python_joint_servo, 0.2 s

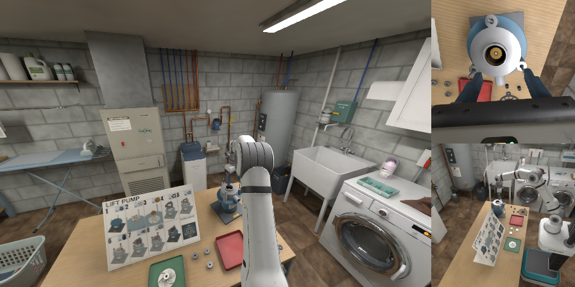R joints 19 37 78 0 65 -33, 646 -205 237, 0 0 -100, 24 -97 0, 70. Torso joints 592. Base. Camera 12 121 780, 87 -29 -39, -32 -95 0
arm.servo_j([0.339, 0.638, 1.363, 0.004, 1.140, -0.583])
arm.gripper.move(0.070)
torso.move(0.592)
base.move(0.000, 0.000, 0.000)

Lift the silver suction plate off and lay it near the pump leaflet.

arm.servo_j([0.304, 0.663, 1.318, 0.008, 1.156, -0.551])
base.move(0.000, 0.000, -0.001)
